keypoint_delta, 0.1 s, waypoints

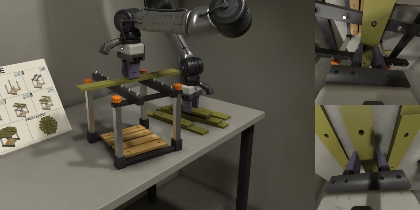R 132 529 1405, 0 100 0, -61 0 -79, 41. L -90 313 1154, 0 100 0, -54 0 84, 24. Base. Camera 1317, 0 35 94, 100 1 0

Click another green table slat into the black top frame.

R470480511495500491505500505 L520460500484500523516500477 B500500500
